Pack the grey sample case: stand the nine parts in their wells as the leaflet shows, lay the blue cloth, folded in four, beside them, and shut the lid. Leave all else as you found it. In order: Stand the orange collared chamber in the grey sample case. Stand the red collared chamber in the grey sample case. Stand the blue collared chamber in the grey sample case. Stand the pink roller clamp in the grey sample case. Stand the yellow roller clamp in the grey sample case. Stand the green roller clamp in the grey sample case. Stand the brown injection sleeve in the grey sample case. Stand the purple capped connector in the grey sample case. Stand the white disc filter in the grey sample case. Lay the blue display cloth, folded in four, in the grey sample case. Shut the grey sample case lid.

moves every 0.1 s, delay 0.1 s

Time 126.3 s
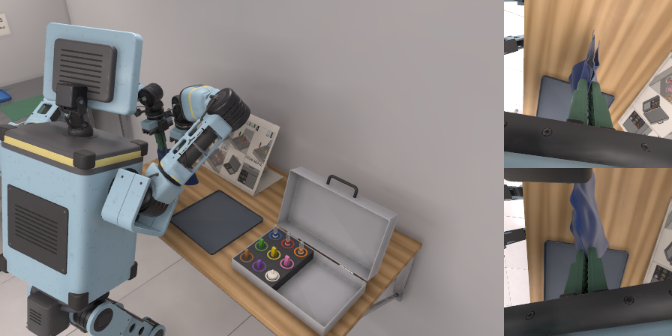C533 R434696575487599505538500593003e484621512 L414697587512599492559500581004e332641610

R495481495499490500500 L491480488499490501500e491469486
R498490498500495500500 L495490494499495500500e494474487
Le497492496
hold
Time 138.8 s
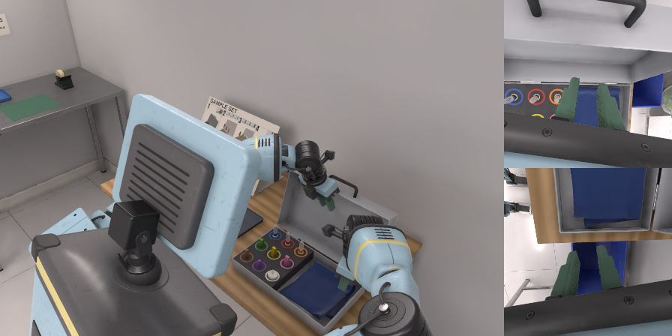C533 R560704429495599516552489585024e556636347 L559691494540590517553492416024e460648480

R485485465499492500500 L505478513521533501500
R484488464499491501500 L504482512521532502500
R485486464500491501500 L505481513522532503500
R485487464500490501500 L506482512523531503500
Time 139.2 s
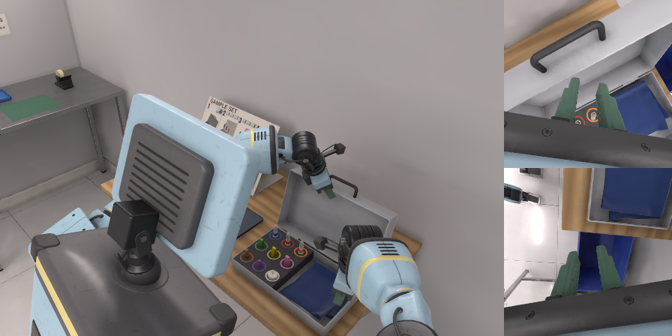C533 R553698413493599515541489591024e556632331 L561682499548585523506523403024e458645481

R486488465499490501500e502509465 L507482512523530504500
R488490468499490500500e502511469 L508484512523529504500
R492494472500490500500 L509488512523527504500
R497498480500492501500 L509492512519522504500
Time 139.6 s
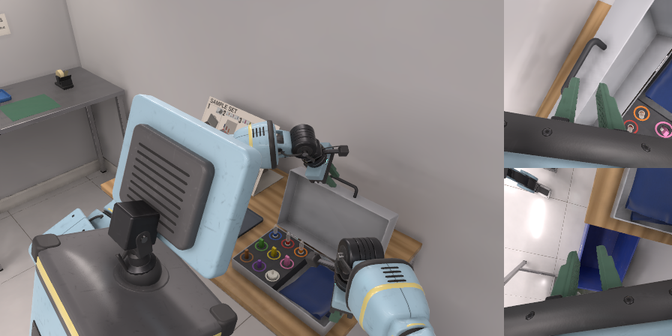C533 R548694399491599513528490595024e557634316 L564676504554579528468551420024e458644481

R501505488499495501500 L509502510513516504500
R503506496499497500500 L508504507508509502500
R502503499
L501501501
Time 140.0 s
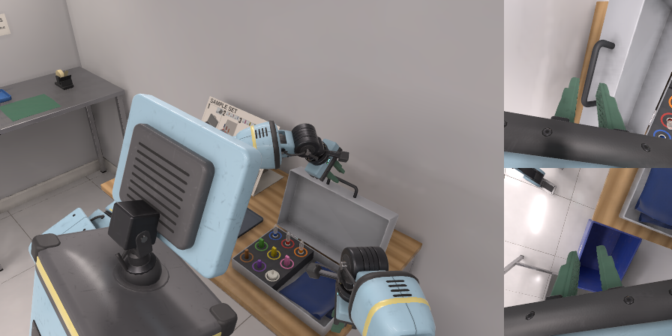C533 R547695393490599512520490597024e557637310 L567674508558575531447564444024e460645479

hold
hold
L506507502500501500493
L512515503
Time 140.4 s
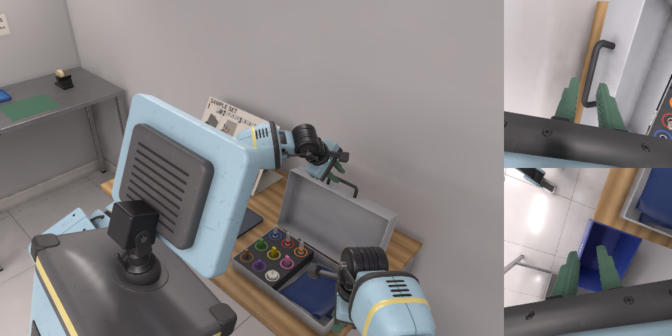C533 R547694393490599512520490598024e557637310 L568675509558575531447564444024e461646479

L511517500500500499500
L506513495501500499500
R500500500 L494504488502500499500
L482496480501500499500
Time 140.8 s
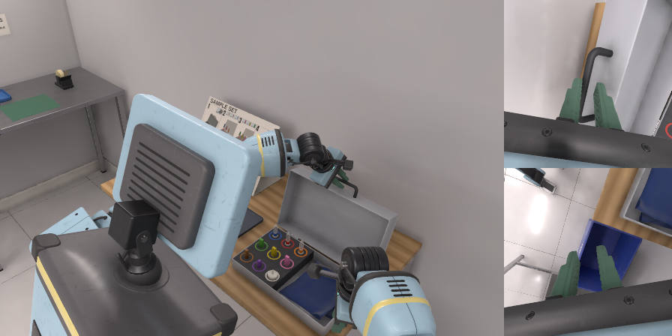C533 R548695393490599512520490598024e557637310 L572681508559574532447565445017e464650477

L476495474500500499500
L471498469501500499500
L467501464501500500500
Re500500499 L464505463501500500500e471481511
